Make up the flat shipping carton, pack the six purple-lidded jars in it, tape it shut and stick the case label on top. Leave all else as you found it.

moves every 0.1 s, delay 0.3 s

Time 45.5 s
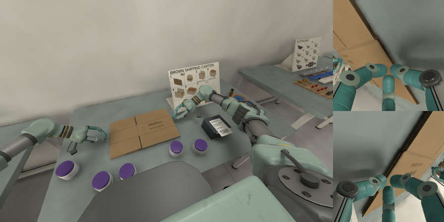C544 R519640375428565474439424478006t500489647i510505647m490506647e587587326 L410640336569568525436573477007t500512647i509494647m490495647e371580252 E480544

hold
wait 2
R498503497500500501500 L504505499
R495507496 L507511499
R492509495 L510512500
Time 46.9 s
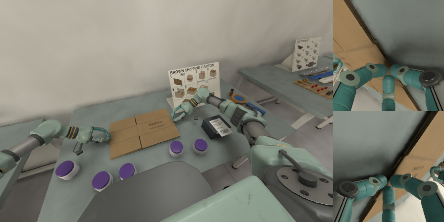C544 R515644373428564474440423478006t500489647i510505647m490506647e586589326 L415644337569568525436573477006t500511646i509494647m490495647e373582254 E480544

R489479495 Lt500501501
R490472495t500502499
R490468495
R489464494t500505498 L502500499500501500500
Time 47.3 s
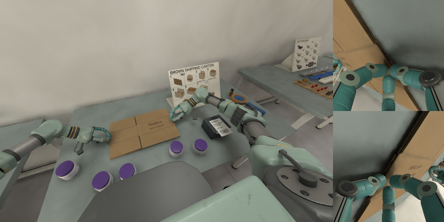C544 R512642372428564474440423478007t500487647i509505647m490506647e586589326 L415644337569568525436573477006t500510646i509494647m490495647e373582255 E480544

R486460494t500506498e502482506
R481456492t500507498
R477454490 L503500499
R470454487t500507497 L502500499t500500501
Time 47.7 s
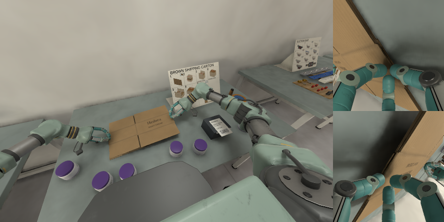C544 R510633372428565474439424478008t500485648i509505647m490506647e588585326 L414644337568569525436573476006t500511646i509494647m490495647e373582254 E480544

R466455485t500506497 L501501498
R461457484t500505498 L500502498
R457460483 L500503498
R452466481t500503499 L499504498
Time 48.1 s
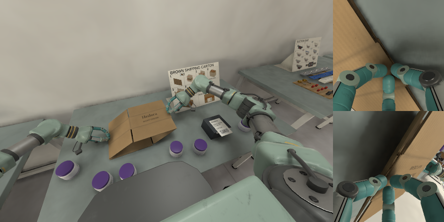C544 R503618369428565474439424478005t500490646i509505647m490506647e589578329 L414643337569568525436573477007t500512648i509494646m490495646e373582255 E480544

R448471479t500502499 L499504497
R445478478e470492513 L500505497t500500499
R443485478t500501500e466494513 L500503498
R442493477t500500501i501498499 L498502497i503499502m498498502
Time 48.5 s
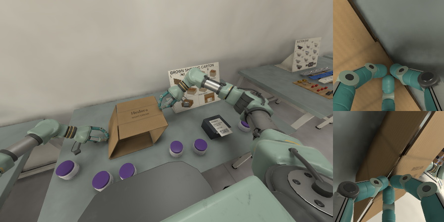C544 R492608365428564474440423478004t500491646i509506647m491506647e586575331 L412643337569568525436573477005t500511647i509494646m491495646e372582255 E480544

R442500477t500499501m500498499 L495500497t500504500i507496502m494495502
R446507478500500501500t500497501 L485495493500500499500t500513500i517490502m484490502
R450514480499500503500t500493501i504499499m497499499 L473489489501500497500t500518500i526485501m474484501e497504491
R455523481498500505500t500484501i511503499m489503499 L462484485502500495500t500527500i529483499m471482499e496507487
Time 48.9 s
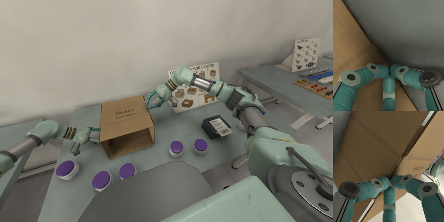C544 R473603358428564474440423478005t500493645i510507647m491508647e575573335 L411644336569568525436573477004t500511646i509496646m492496645e373582254 E480544

R458532483497500508500t500483501i513504500m487504500 L455482482503500492500t500528500i515491499m481488499e498512488
R465536486497500510500t500490500i512503500m487503500 L450482480504500489500t500524500i502498500m497498500e502516491
R472535489496500512500t500499500i509501501m491501500 L448482479505500486500t500517501i495502501m505503501e507518499
R483530493495501514500i504500501 L452482481505500484500e512516508
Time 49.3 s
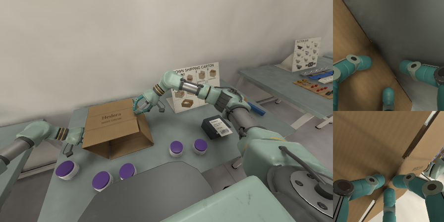C544 R460607353426561473442421479019t500481646i514509645m486510645e567576336 L404641333571566526438575478056t500529644i535481646m466480646e371583251 E480544

R493522496494501516500t500504498i494498498m506497498 L463482484506500483500t500504501e515514518
R507511501494501517500t500511495i482492493m518492493 L483481491507500482500t500492502e518515521
R519501506494500518500t500517492i474487487m526487487 L502480497507500481500t500488502m501501500e519517518
R530493510494500517500i481490490m520490490 L519479503507500481500t500489501e518521513
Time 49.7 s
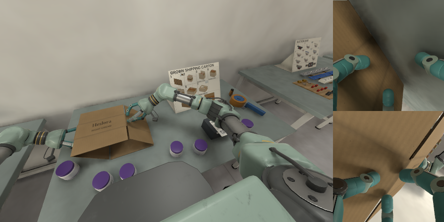C544 R451617350419550470453414482034t500478646i524512646m476512646e561588333 L389635328579554528449584481067t500549645i532481647m467481647e372587248 E480544

R537490513494500517500t500488506i511506507m489507507 L528479507506500482500e518523509
R541491513495500515500t500486507 L532478509506500484500e516523505
R541494513495500514500e513519485 L534477510506500485500e516523503
R539498513496500512500t500495502e507521485 L537477511505500487500e517524502
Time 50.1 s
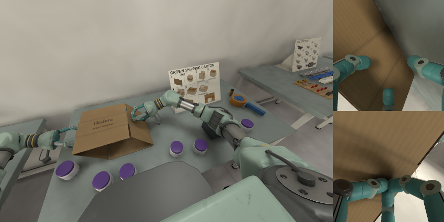C544 R456617352411533468469406489000t500491640i506503639m494502639e564597328 L388629328588535532467594488058t500538647i532482647m469482647e377592252 E480544

R535501511497500510500t500499500e501521486 L538478512504500489500e519525503
R529502510498500507500e498517489 L538483512e521524504
R524501508i500501500e497513492 L534489511502500496500
R518500505e496509495 L529494509
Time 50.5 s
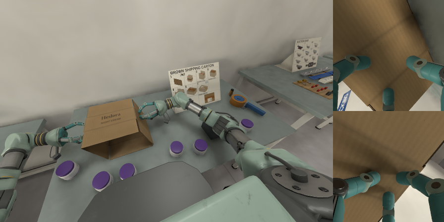C544 R469616357407517467484402494028t500477647i519510647m481511646e570605323 L400622332593518533483598494057t500536647i532482647m469482647e382602252 E480544

R512500503e495506497 L524497507
Re493505498 L518498505
R501499499 L513499503
hold
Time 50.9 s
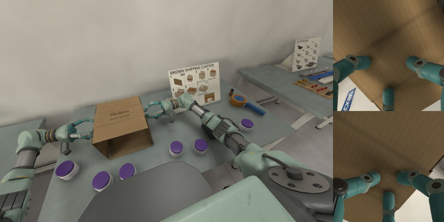C544 R475616359407514466487401495028t500478646i519511647m481511646e570608320 L408619335593515533486599495057t500536647i532482647m469482647e386607252 E480544

R495500497i501501501 Li499500500
hold
Rm500501501
hold
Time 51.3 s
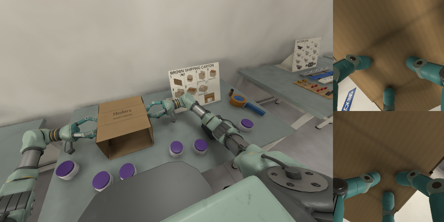C544 R477616360407513467488401495027t500478646i518510646m481510646e570609320 L411619336593514534487599495056t500536647i532482647m468483646e388609252 E480544

Ri502502501 Li499499500
R495498496500499500500i502502502 L506498501500500500500m501498501
R494491496499499502500 L506491501501500498500
R494482496497499505500 L506483501501501495500
R495472496494500508500m499502502e491504499 L508473501500501491500
R498466497490500509500i502504502e489506498 L511466502498501487500i498498501e506502507
R503463499485500505500e490505499 L516463504492500487500e508504507
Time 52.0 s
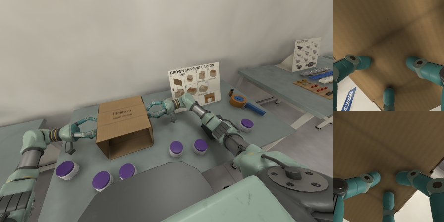C544 R477616360407512466489401495027t500478646i519509646m482510646e570609319 L411618336593512535488599496056t500536647i532483646m468483646e388609252 E480544

R507463502480500500500e495498503 L521462506485500487500m501497501
R512469505475500495500m498502501e498494505 L525469508478500488500
R516478507471500491500m497502501e499494505 L528477509472500488500m502498501
R519486509466499488500i501504502e497494505 L532486509467500488500
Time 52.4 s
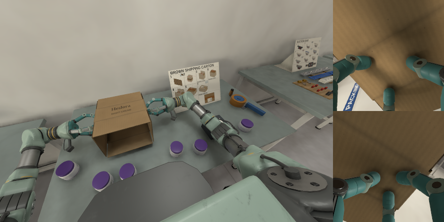C544 R477607360406502466496400504027t500478646i519510646m482511647e569610319 L412610336594503534499600494056t500536647i531482646m468483646e388609252 E480544

R522491510463499486500e499494505 L534490510463501487500i499499501
R524494510460499485500e499494505 L537493510460501485500
R526498510458499484500i502503502e499495504 L538495510458501484500
R527504509457499484500i503503502e497498502 L539501510457501484500i499499501e511504508
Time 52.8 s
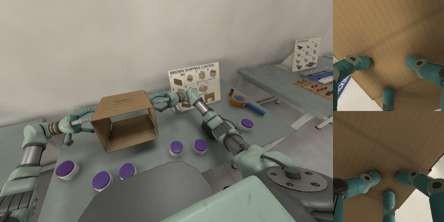C544 R483600363406499466490406531027t500478646i519511646m482511646e570609319 L418602339594500535512594469057t500536647i531482646m468482647e388610252 E480544

R527511507457499484500m498500502e497499502 L539507509457501485500m503499500e513507508
R526516506458500485500e497499501 L539512507458501485500e513508508
R525518504460499485500e497500501 L538515506460501486500
R523519503463499486500m497500501e495500501 L536517504463501487500
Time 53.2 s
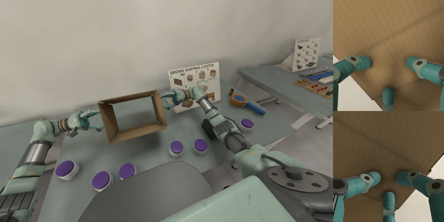C544 R492599367406500466476429567028t500478646i518511647m481512647e571608320 L428601342594500535525570433057t500536647i531482647m468481647e389610253 E480544

R520519501467499488500i504503502e494501501 L533518503467501488500
R516520499472499490500e494500501 L528519502472501490500m503500500
R511521498477499492500e495499502 L524519502478501492500e513508505
R506519497484499494500e494499502 L518518501484501494500i499499500e515509506
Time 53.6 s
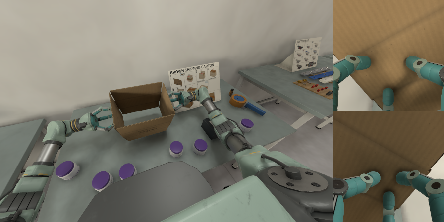C544 R501604369406500466468467589027t500478646i518511647m481511647e572608320 L437605344594500535533532411057t500536647i531482647m469481647e391612253 E480544

R501517497490499496500e492499503 L514517500e516510506
R498513497i505504501e489500503 L510514500495501498500e513508506
R496510497e488500503 L507510500t500500499
R496505497 L504506499m503501499
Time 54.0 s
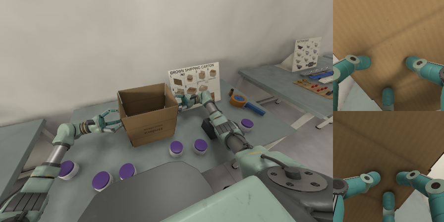C544 R507611370406499466466495594027t500478646i518511647m481511647e572608320 L443611344594500535535505406057t500536647i531482647m469481647e394614253 E480544

R499502498t500500501m497500501 L501502498
R505499501i504502502e492494506 L495500495
R511498503e491492508 L489499494m501501500
R511497503i502500501m500500501e492492508 L487499494t500500501m499500501
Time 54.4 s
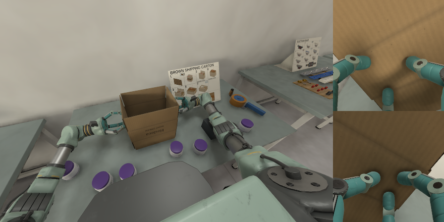C544 R508615370406500466466499594028t500478646i519512646m481511647e570608320 L444615344594500535535500406057t500536646i532482647m469481647e396616253 E480544

Rt500500499i498498499m502500499 Li501501500m498500501
Ri497498498
R501498499i497498499
hold
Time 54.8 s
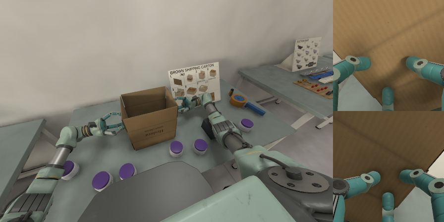C544 R511616371406499466466499594032t500478647i523514648m479511648e568607321 L442616343594500534534500406055t500536646i530481647m471482646e395616253 E480544

hold
R507494501e495494505 L493495496
R514489503e491491508 L486491493e496497499
R518484505502500500500e486491509 L481486492502500501500t500504500i504498500m496498500e496496499
R513476502509501499500e490498504 L482481495507502506500t500513500i511494500m488494500e496492507
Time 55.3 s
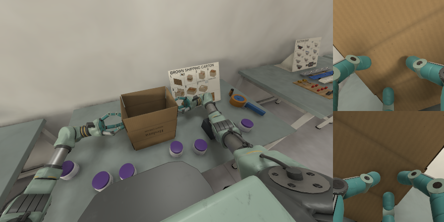C544 R511616371406499466466499594029t500478646i520511647m481511646e568607321 L441616343594500534534500406056t500536647i531482647m469482647e395616253 E480544

R505469499518501499500e497502499 L486478499515505511500t500520500i518490500m482490500
R499461497528500499500e507499499 L488474503522508516500t500523500i520488500m479488500
R497457495535498500500e512493502 L490473504528510520500
R496456495539495501500e515485506 L491473505531512522500
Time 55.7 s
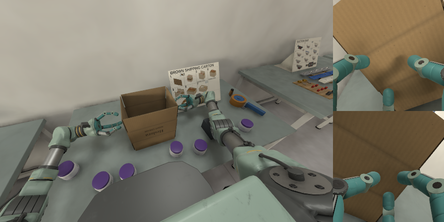C544 R516612373406500466466498594028t500478646i519511647m481511646e566606323 L437613341594501534534502406065t500541647i535480647m465480647e393615252 E480544

R496458495541493502500e513481509 L491474505532513523500
R495460495541491502500e511478511 L492475505532513524500
R496462495541490502500e509476512 L492476504533514524500
R496464495540489502500e508475513 L493477503533514524500
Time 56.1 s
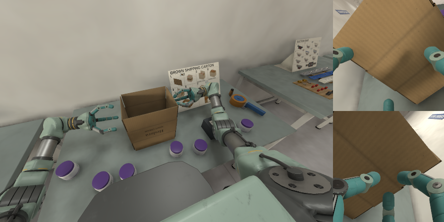C544 R515601372406512467465468588028t500478646i519511647m481511646e569606322 L433606343596511527522531408110t500564647i554469647m445469647e391608258 E480544

R496464496540488502500e507473512 L493478503533515523500
R496466496540487502500e507472512 L493478503532515523500
R496466496540486502500e505471512 L493478503531516523500
R496466496539485502500e503470512 L493479503531516523500
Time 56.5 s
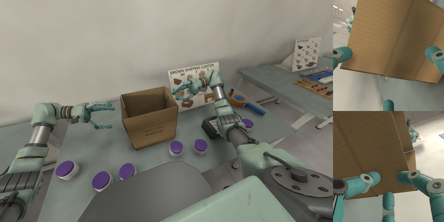C544 R514590371409525466458434563028t500478646i519511647m481511646e573599325 L431599344594527519498563423112t500564647i555468647m445468647e390599265 E480544

R496466495539484502500e504469512 L494479502531517524500
R496467495538483502500e503467512 L494480502531518524500
R496467495538482502500e502466512 L494479502530518524500
R495466495537481502500e501465511 L494479502529519525500
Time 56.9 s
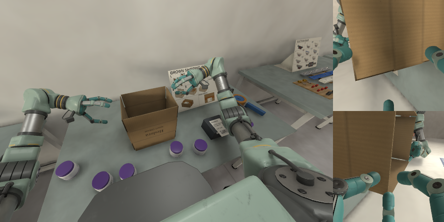C544 R513579370414539467453414519028t500478646i519511647m481511646e576589330 L428593345588545516466582454112t500564647i555468647m444468647e390590272 E480544

R494466494537480502500e501463511 L495479502528519525500
R493466493536479502500e500461511 L495480502528519526500
R491467491536478501500e498463509 L494479502527520526500
R487473488535477501500e495469508 L494479502527520526500e501480509
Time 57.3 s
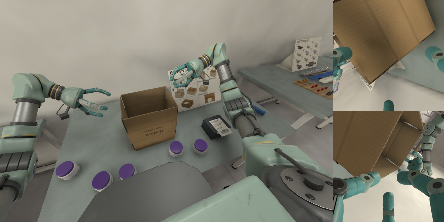C544 R512570370420550469456414475028t500478646i519511647m481511646e577578333 L426588346577561517440579490112t500564647i555468647m444468647e390584275 E480544

R482483485534476501500e490480506 L493479502526521527500e499479507
R480501484533475501500e490495504 L494478502525521527500e496477504
R481517484532475500500e489509502 L493477502524521528500e497478504
R484530486528477500500e491519499 L493476502523521528500e496477503
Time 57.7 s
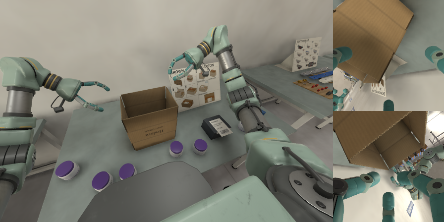C544 R510562368425560471465428440028t500478646i519511647m481511646e578570334 L424583348565573521424561521112t500564647i555468647m444468647e391580277 E480544

R487533488524480500500e493521498 L493475502522521529500e498478504
R491524492e496515498 L493474503521520530500e499478504
R495513495509493500500 L492473503519519530500e499477504
R498504497503497500500 L492473503517517527500e500480504
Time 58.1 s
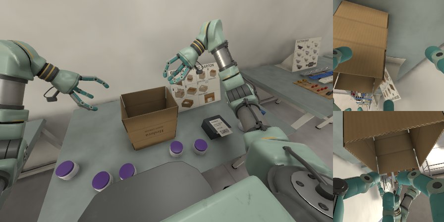C544 R504566363433570475487456411028t500478646i520511647m481511646e575572335 L422576349545584530419524554112t500564647i555468647m444468647e389571278 E480544

L492474503513515523500e499480502
L494481502509510516500
R500499499
hold
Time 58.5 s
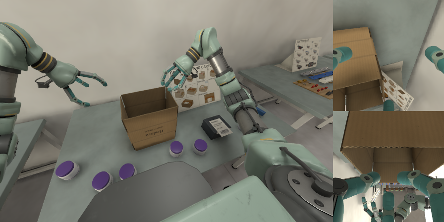C544 R502571362435572477495465406028t500478646i519511647m481511646e575574334 L419570351528588539428492569112t500564647i555468647m444468647e388566279 E480544

hold
hold
hold
hold
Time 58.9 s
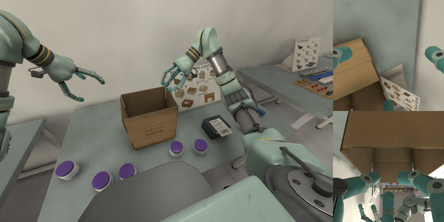C544 R502571362435572476496465406028t500478646i519511647m481511646e575574335 L417565352519588544437477574112t500564647i555468647m444468647e387562279 E480544

hold
R500498498 L500498497
hold
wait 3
B500499500
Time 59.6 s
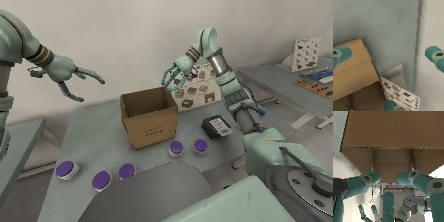C544 R502571362435572476496465406028t500478646i519511647m481511646e575574334 L417565351519588544437477574112t500564647i555468647m444468647e387562279 E480544

B499490500
B496475499
B494459499
B492449498
B492445497
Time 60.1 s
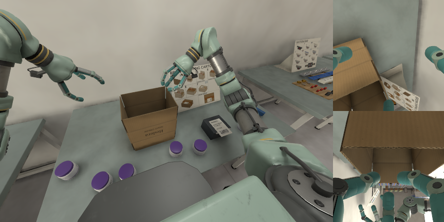C544 R503571362435572476496465406028t500478646i519511647m481511646e576574335 L418565351520588544437477574112t500564647i555468647m444468647e388562279 E480544

B492449497
L496500498 B494461498
B497477499
hold
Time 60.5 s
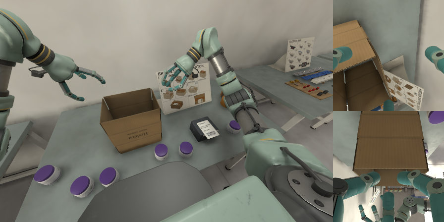C544 R502571362434572476496465406028t500478646i519511647m481511646e572574334 L418564351519588544437476574112t500564647i555468647m444468647e384562278 E480544

hold
hold
hold
hold
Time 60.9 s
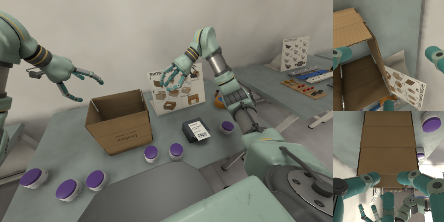C544 R500571362435572476496465406028t500478646i519511647m481511646e573574335 L416565351519588544437477574112t500564647i555468647m444468647e385562278 E480544

hold
hold
hold
hold
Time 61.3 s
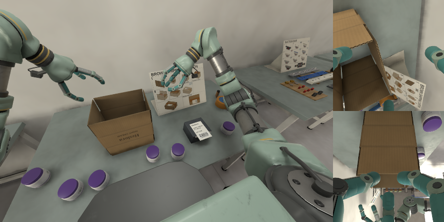C544 R502571362435572476496465406028t500478646i519511647m481511646e575574334 L417565351519588544437477574112t500564647i555468647m444468647e387562279 E480544

R486505493 L495511496
R473512488 L493523495
R458520483 L495535496
R449525480 L498537498
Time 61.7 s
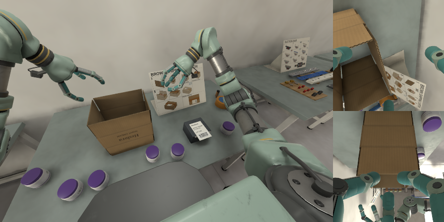C544 R502571362435572476496465406028t500478646i519511647m481511646e575574335 L417565351519588544437477574112t500564647i555468647m444468647e387562279 E480544

R449528480e460531498 L501528500
R455527482 L502516500
R470519487
R484511492
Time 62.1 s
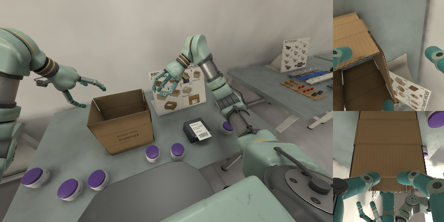C544 R488578357435572476496465406028t500478646i519511647m481511646e566581335 L416576351519588544437477574112t500564647i555468647m444468647e387572276 E480544

R494503496
hold
hold
R500499499
